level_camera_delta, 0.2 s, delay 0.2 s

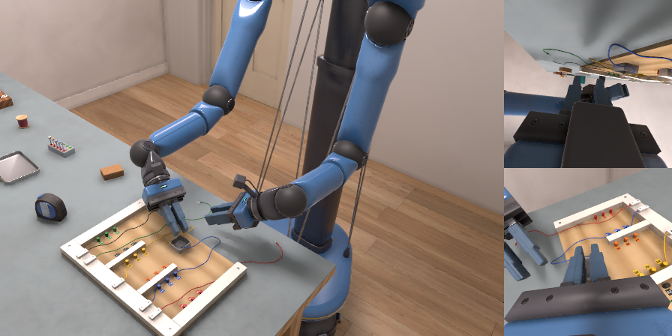R -133 755 793, 49 46 -74, -83 -1 -56, 13. L -53 757 846, -81 51 30, -36 -2 -93, 25. Camera 821, 3 58 81, 100 -6 0

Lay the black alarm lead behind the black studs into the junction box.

R445461538505504527487 L443503576498510492532
